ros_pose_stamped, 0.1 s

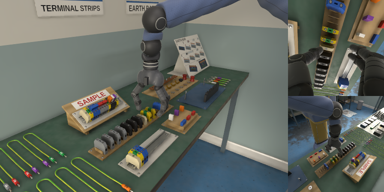R 675 -266 78, -1 1 -100, -96 -29 0, 80, tips 0 -52 177, 15 51 178, -15 50 178. Camera 203 308 473, 60 -68 -41, -75 -66 1
pose: {position: {x: 0.6749, y: -0.2662, z: 0.0783}, orientation: {x: -0.803, y: 0.596, z: 0.004, w: 0.001}}
gripper: {position: 0.0796}
thumb: {thumb_x: 0.0000, thumb_y: -0.0517, thumb_z: 0.1767}
index: {index_x: 0.0152, index_y: 0.0505, index_z: 0.1779}
middle: {middle_x: -0.0152, middle_y: 0.0504, middle_z: 0.1780}

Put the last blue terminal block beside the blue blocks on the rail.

pose: {position: {x: 0.6934, y: -0.3157, z: 0.0777}, orientation: {x: -0.802, y: 0.597, z: 0.000, w: -0.001}}
gripper: {position: 0.0798}
thumb: {thumb_x: 0.0000, thumb_y: -0.0520, thumb_z: 0.1767}
index: {index_x: 0.0152, index_y: 0.0509, index_z: 0.1779}
middle: {middle_x: -0.0152, middle_y: 0.0500, middle_z: 0.1788}
